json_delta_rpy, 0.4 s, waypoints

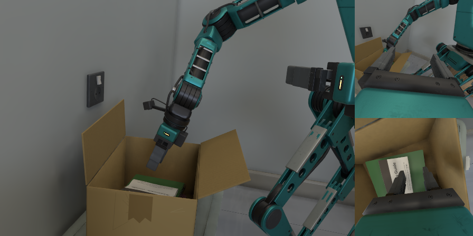R 448 -345 449, 24 -25 -94, -72 -70 0, 46. L 391 65 756, -39 -92 -7, -92 39 2, 94. Camera 857 366 811, -53 -80 -27, -85 53 9

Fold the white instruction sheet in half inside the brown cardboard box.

{"right": {"position": {"x": 37.1, "y": -6.9, "z": -35.1}, "rotation": {"roll": -2.6, "pitch": -2.4, "yaw": -1.3}, "grip": 0.06}, "left": {"position": {"x": 0.1, "y": 0.0, "z": -0.2}}}
